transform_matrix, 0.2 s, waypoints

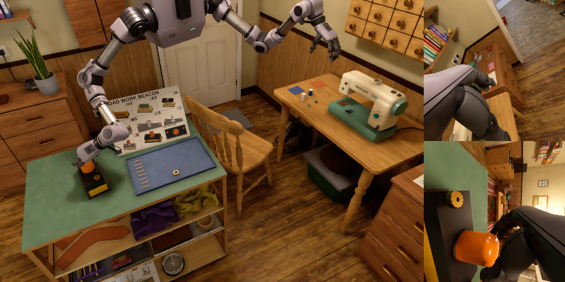R 110 -650 145, -70 -19 -68, 25 -97 1, 62, tips 12 9 124, 24 85 126, 5 86 126, -12 42 57, -28 40 52. L 592 425 470, 0 0 -100, -100 0 0, 96, tips 15 12 123, 26 -105 124, 5 -106 125, -16 -106 122, -40 -102 103. Base. Camera 1260 -767 1050, -61 46 -65, 64 77 -5
right matrix: 0.665 0.253 -0.703 0.110 0.164 -0.967 -0.193 -0.650 -0.729 0.014 -0.685 0.145; gripper: 0.062; thumb: 0.012 0.009 0.124; index: 0.024 0.085 0.126; middle: 0.005 0.086 0.126; ring: -0.012 0.042 0.057; little: -0.028 0.040 0.052
left matrix: 0.000 -1.000 0.000 0.592 -1.000 0.000 0.000 0.425 0.000 0.000 -1.000 0.470; gripper: 0.096; thumb: 0.015 0.012 0.123; index: 0.026 -0.105 0.124; middle: 0.005 -0.106 0.125; ring: -0.016 -0.106 0.122; little: -0.040 -0.102 0.103
base: 0.000 0.000 0.000

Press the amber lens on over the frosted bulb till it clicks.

right matrix: 0.661 0.253 -0.706 0.109 0.169 -0.967 -0.189 -0.651 -0.731 0.005 -0.682 0.174; gripper: 0.068; thumb: 0.014 0.007 0.124; index: 0.025 0.089 0.126; middle: 0.005 0.089 0.126; ring: -0.012 0.039 0.064; little: -0.028 0.039 0.055
left matrix: 0.000 -1.000 0.001 0.592 -1.000 0.000 -0.001 0.424 0.001 -0.001 -1.000 0.470
